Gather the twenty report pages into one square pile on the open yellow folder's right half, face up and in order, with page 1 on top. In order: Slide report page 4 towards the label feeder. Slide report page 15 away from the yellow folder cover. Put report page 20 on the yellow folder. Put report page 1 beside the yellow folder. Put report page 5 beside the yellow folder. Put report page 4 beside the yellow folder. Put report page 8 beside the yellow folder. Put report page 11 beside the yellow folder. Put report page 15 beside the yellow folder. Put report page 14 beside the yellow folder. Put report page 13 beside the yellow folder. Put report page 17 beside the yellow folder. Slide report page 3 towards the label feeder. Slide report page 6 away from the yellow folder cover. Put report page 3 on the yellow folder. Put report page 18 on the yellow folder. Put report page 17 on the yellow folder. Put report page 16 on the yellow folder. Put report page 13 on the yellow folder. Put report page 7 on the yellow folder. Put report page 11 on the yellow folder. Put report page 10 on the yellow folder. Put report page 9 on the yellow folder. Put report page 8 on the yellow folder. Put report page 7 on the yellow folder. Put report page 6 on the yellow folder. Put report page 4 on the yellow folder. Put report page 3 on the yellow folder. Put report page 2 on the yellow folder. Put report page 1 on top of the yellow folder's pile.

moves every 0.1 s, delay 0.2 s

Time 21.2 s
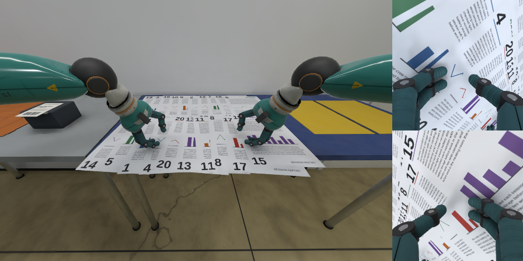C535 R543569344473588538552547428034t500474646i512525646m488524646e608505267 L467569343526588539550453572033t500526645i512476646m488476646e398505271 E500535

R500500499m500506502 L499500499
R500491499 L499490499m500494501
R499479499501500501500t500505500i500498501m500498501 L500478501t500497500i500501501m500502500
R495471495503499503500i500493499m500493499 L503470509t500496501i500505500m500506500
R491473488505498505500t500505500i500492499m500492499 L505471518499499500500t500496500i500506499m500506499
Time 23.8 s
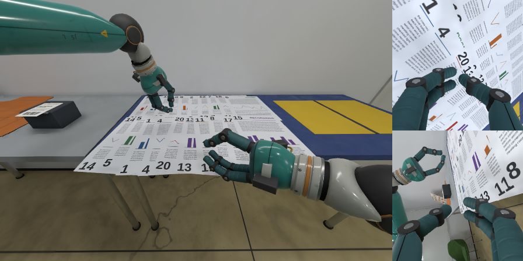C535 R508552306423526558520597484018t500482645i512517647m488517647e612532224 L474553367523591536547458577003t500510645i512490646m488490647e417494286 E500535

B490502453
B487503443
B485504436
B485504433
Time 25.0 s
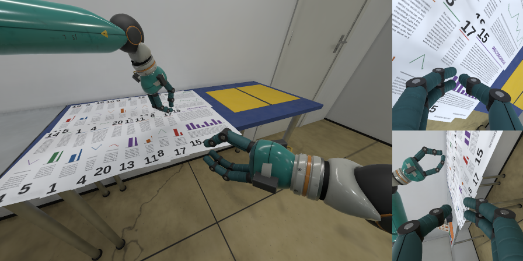C535 R508552306423526558520597484018t500482645i512517647m488517647e612532225 L474553367523591536547458577003t500510645i512490646m488490647e417494286 E500535

hold
R498521497e493507494
R497543495e487512490 L501502499
R496550494e487511494 L507515494
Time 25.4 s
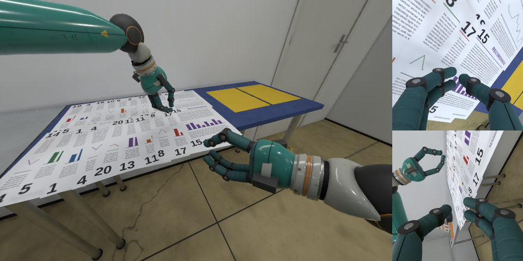C535 R508552306423526558520597484018t500482645i512517647m488517647e612532224 L474553367523591536547458577003t500510645i512490646m488490647e417494286 E500535

R496549495 L513527490
R497550495 L513535490
R496547496 L509534494
R491544500 L504527496
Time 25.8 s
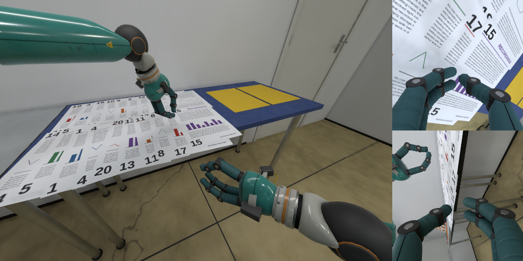C535 R507573304423526558520597484018t500482645i512517647m488517647e607536223 L477560364523591535547458577003t500510645i512490646m488490647e419498285 E500535

R486537508 L501515499
R478526519 L500507500
R472516528 L500504500500500501500
R473508534 L500503500
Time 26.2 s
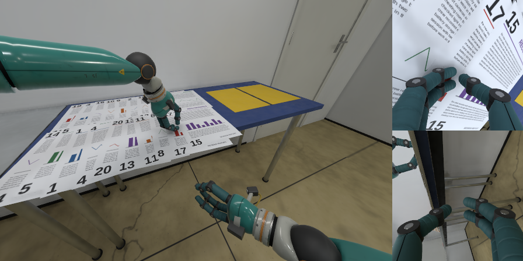C535 R503592304423525558520597484018t500482645i512517647m488517647e599539230 L479571363523591536547458577003t500510645i512490646m488490647e422503283 E500535

R478503536 Li500499501
R480500537
R483495535 Lm500498501
R490479522 Li500497502
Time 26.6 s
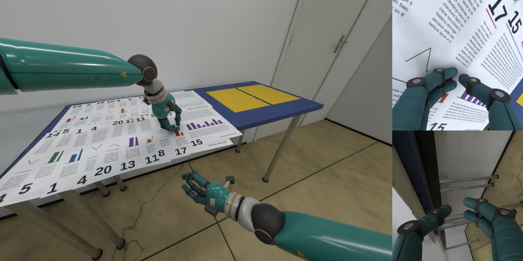C535 R491596318423525558520597484018t500482645i512517647m488517647e585539245 L480572363522591536548458577001t500510645i512492646m488492646e423503284 E500535

R498462507 Lm500497501
R501455500 Li500496502
R500458499501500500500 Lm500496502
R496472498 Li500495502
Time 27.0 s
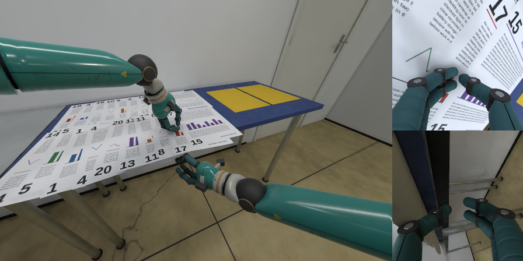C535 R486587328423526558521597484018t500482645i512517647m488517647e583537252 L480572363522591536548458577001t500510645i512493646m488492646e423503284 E500535

R491488496
R486496493 Li500495502
R482500491 Lm500496502
R482502491 Li500494502
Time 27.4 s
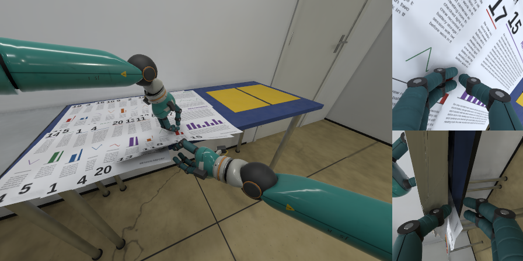C535 R485575326423526558521597484018t500482645i512517647m488517647e585540245 L480571363522591536548458577001t500510645i512492646m488492646e423503284 E500535

R486501494 Lm500495502
R493501497
Li500494502
R500500500
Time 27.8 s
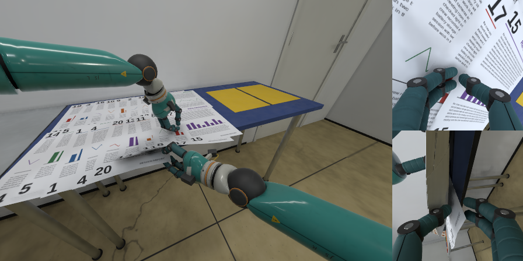C535 R478575323423526558520597485018t500482645i512517647m488517647e578544240 L480571363522591536548458577002t500510645i512492646m488491647e423503284 E500535

Li500494502
Lm500495501
Li500494502
Rt500505500i500495500m500495500
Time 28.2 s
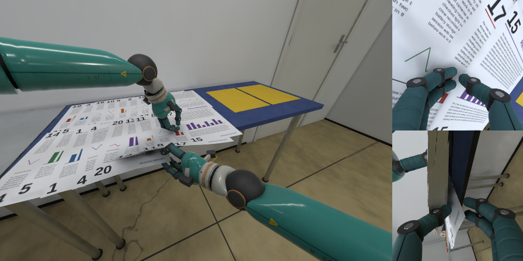C535 R477575322423526558520597485018t500482645i512517647m488517647e577544240 L480571363522591536548458577002t500510645i512491646m488491647e423503284 E500535

hold
Ri500495500m500495500 Li500494502
Rt500505500i500495500m500495500
Rt500504500i500495500m500495500
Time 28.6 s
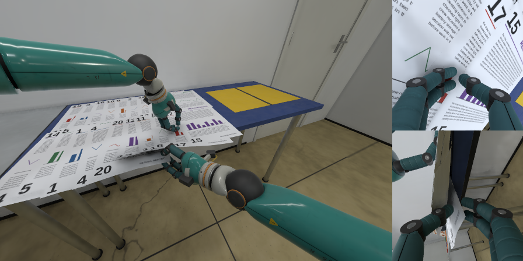C535 R477575322423525558520597485010t500486645i512513647m488513647e577544240 L480571363522591536548458577003t500510645i512491646m488490646e423503284 E500535

Rt500505500i500495500m500495500 Lm500496502
Rt500505500i500494500m500495500 Li500494503
Rt500504500i500494500m500495500
R502496493t500505500i500494500m500494500
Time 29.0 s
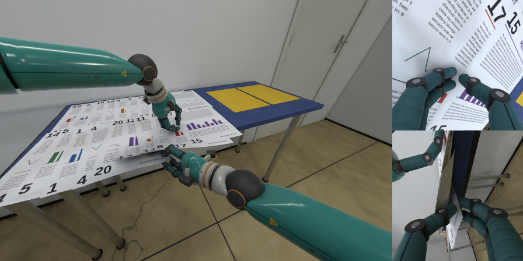C535 R477575322423525558520597485000t500491645i512508647m488508647e577544240 L480571363522591536548458577003t500510645i512491646m488490646e423503284 E500535

R506488479t500506499i500494499m500494499
R511483466t500503499i500497499m500496499 Li500493502
R515481458501500501500t500506497i500494497m500494497
R516483454e512506446
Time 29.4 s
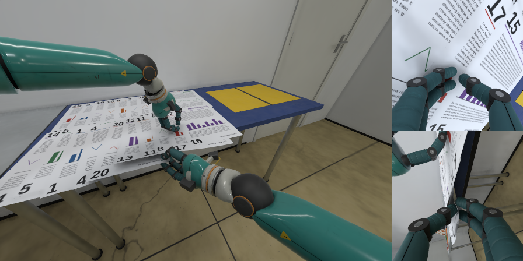C535 R479571316423526558520597485000t500492647i512505648m488506648e579546234 L480571363522591536548458577003t500510645i512491647m488490647e423503284 E500535

R515484452501500502500m500495498e510502444
R515485451502500503500e513497447
R516486452e514493448
R518487452501499502500e518488451 Li500494502m500497501
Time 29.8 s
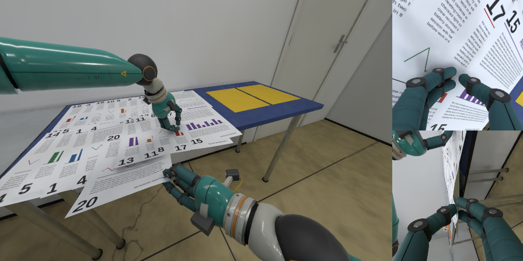C535 R486564296423523559518597486000t500492646i512505648m488505648e583549210 L480571363522591536548458577003t500510645i512490647m488490647e423503284 E500535

R521488453502499502500e526482457
R523489455502500502500e533476464
R525490457501500502500e535472469
R529488468501499502500e539470481
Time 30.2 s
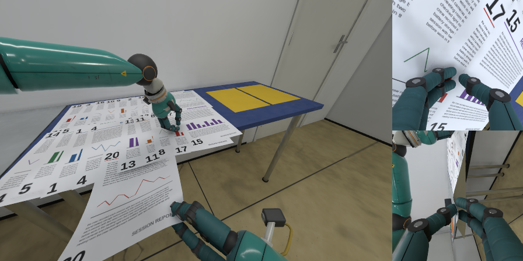C535 R495558274422520559516598488000t500492646i512505648m488505648e591543188 L480571363522591536548458577003t500510645i512490646m488490647e423503284 E500535

R535487485 Li500495502
R540483503501499501500
R543481515500498501500 Lm500498501
R542478523500498501500
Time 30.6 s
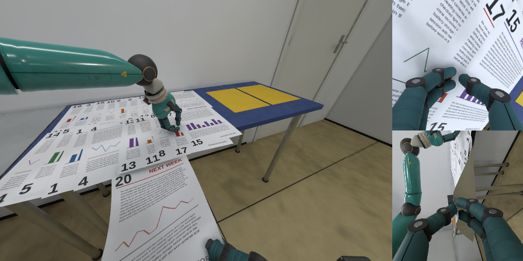C535 R510552263421518559514598489000t500492646i512505648m488505648e608531179 L480571363522591536548458577003t500510645i512490646m488490647e423503284 E500535

R540475527501498500500
R537473528 Li500495503
R535472529500499500500
R533470530500499501500 L499500499
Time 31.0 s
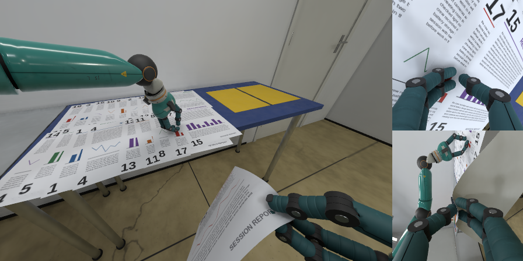C535 R528542273419518556515598490000t500492646i512505648m488505648e630511195 L480571363522591536548458577003t500510645i512490646m488490647e423503284 E500535

R532469531 L499495499
R529467531 L498483501
R525465531501501500500 L497467502i500497501m500501500
R523464530500502500500 L493461505i500503498m500502499
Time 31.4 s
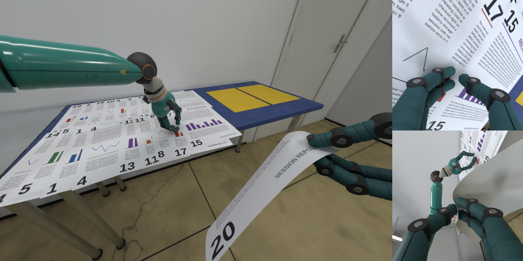C535 R543529286419517556514598490000t500492646i512505648m488505648e641483213 L479570362522591536548458577006t500510645i512487649m488489647e422503283 E500535

R523463531500502500500 L485465511i500504498
R522463532500502500500 L484477512500501500500i500504498
R520464533500503501500 L492490507
R518465535500504501500
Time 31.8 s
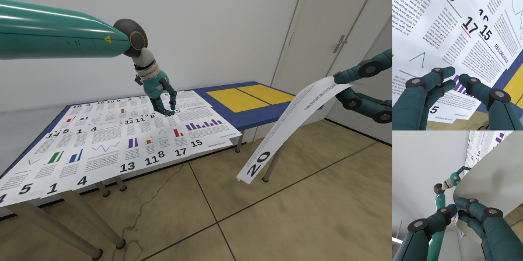C535 R553513300420518557514598490000t500492646i512505648m488505648e641462220 L475554366522591536548458577004t500510645i512489648m488490647e418495285 E500535

R516466537500505500500
R514468539500505500500
R511470540500505500500
R504478542500504501500
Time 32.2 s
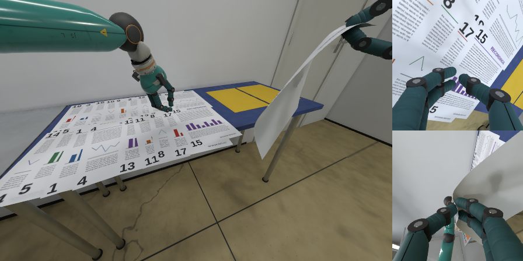C535 R561497316423518562514598489000t500492646i512504648m488505648e640453221 L474553367522591536548458577003t500510645i512490647m488490647e417494286 E500535

R494487545500504501500
R486495548500504500500
R482498550500503500500
R480499550500503500500e482504548
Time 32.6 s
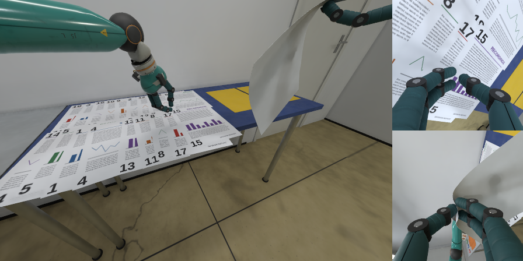C535 R561489335427517566513599489000t500492646i512504648m488505648e639458231 L474553367522591536548458577003t500510645i512490647m488490647e417494286 E500535

R479500550500503500500e478499547
R480500549500503500500e475498545
R480500549500503500500e472496542
R480501550500503500500e467495543
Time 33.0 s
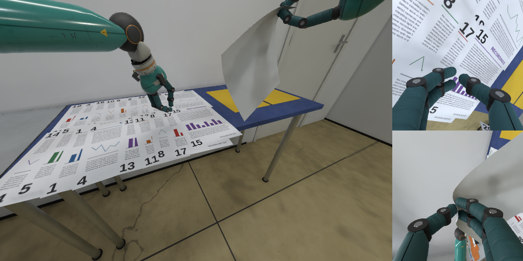C535 R552488358429517569513599488000t500492646i512504648m488505648e631461252 L474553367522591536548458577003t500510645i512490647m488490647e417494286 E500535

R480499550500503501500e463495540
R480500549500504501500e460497538
R481500549500504500500e456500536
R485503538e464503527
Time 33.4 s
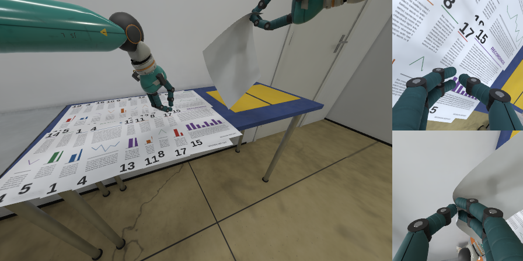C535 R543488380432517571512599488000t500492646i512504648m488505648e616459271 L474552367522591536548458577003t500510645i512490647m488490647e417494286 E500535

R493500518
hold
hold
hold
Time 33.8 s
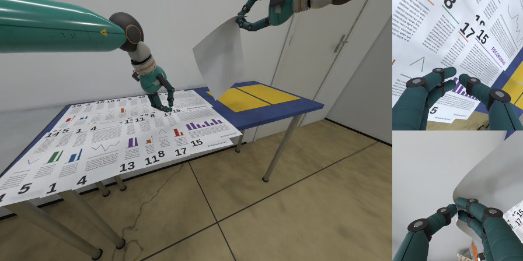C535 R538488393434518573512598487000t500492646i512504648m488505648e602458282 L474553367522591536548458577003t500510645i512490647m488490647e417494286 E500535

hold
hold
R499501500 L499502500
R499501500
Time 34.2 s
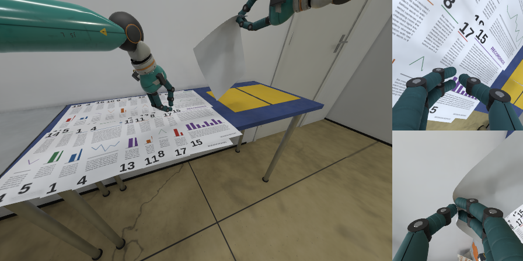C535 R538488393434517573512598487000t500492646i512504648m488505648e602458282 L474552367522591536548458577003t500510645i512490647m488490647e417494286 E500535

hold
R500501501
hold
hold
